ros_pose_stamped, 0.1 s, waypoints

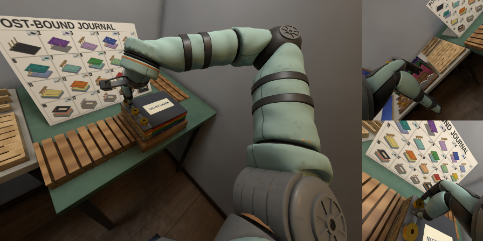R 559 -217 117, -1 1 -100, 98 -20 -1, 10, tips 12 23 104, 13 55 105, 6 37 57. L 430 270 234, 0 0 -100, -100 0 0, 81, tips 13 10 103, 18 -89 104, 3 -90 105. Base. Head -44 31. Camera 223 -63 411, 41 -59 -69, -66 -72 22
right_pose: {position: {x: 0.5590, y: -0.2166, z: 0.1168}, orientation: {x: -0.776, y: -0.631, z: 0.001, w: 0.009}}
right_gripper: {position: 0.0103}
right_thumb: {thumb_x: 0.0121, thumb_y: 0.0229, thumb_z: 0.1042}
right_index: {index_x: 0.0130, index_y: 0.0548, index_z: 0.1054}
right_middle: {middle_x: 0.0056, middle_y: 0.0367, middle_z: 0.0573}
left_pose: {position: {x: 0.4302, y: 0.2701, z: 0.2336}, orientation: {x: 0.707, y: -0.707, z: 0.000, w: 0.001}}
left_gripper: {position: 0.0806}
left_thumb: {thumb_x: 0.0127, thumb_y: 0.0103, thumb_z: 0.1033}
left_index: {index_x: 0.0178, index_y: -0.0890, index_z: 0.1043}
left_middle: {middle_x: 0.0034, middle_y: -0.0895, middle_z: 0.1052}
base: {forward: 0.0000, left: 0.0000, turn_left: 0.000}
head: {pan: -0.772, tilt: 0.550}

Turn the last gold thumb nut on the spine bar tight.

right_pose: {position: {x: 0.5589, y: -0.2157, z: 0.1170}, orientation: {x: -0.909, y: -0.416, z: 0.003, w: 0.004}}
right_gripper: {position: 0.0000}
right_thumb: {thumb_x: 0.0141, thumb_y: 0.0339, thumb_z: 0.1010}
right_index: {index_x: 0.0146, index_y: 0.0409, index_z: 0.1013}
right_middle: {middle_x: 0.0056, middle_y: 0.0367, middle_z: 0.0543}
left_pose: {position: {x: 0.4306, y: 0.2703, z: 0.2332}, orientation: {x: 0.707, y: -0.707, z: 0.000, w: 0.001}}
base: {forward: 0.0000, left: 0.0001, turn_left: 0.000}
